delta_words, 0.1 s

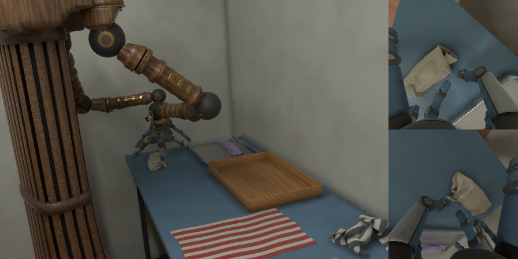R -217 656 1958, -2 93 37, -6 -37 93, 25, tips 0 -22 179, 146 0 158, 0 22 178, -146 0 157. L -225 657 2131, 0 100 0, -12 0 99, 24, tips 0 22 179, 146 0 157, 0 -22 179, -146 0 157. Base. Camera 725, -2 26 97, 100 8 0

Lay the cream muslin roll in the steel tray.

R right 4 up 8 near 19 tipaway 3 ccw 2 close 1t500500500i500500500m500500500r500500500 L left 2 up 7 near 1 ccw 8 close 1i500500501m500499499r500500500 B500500500
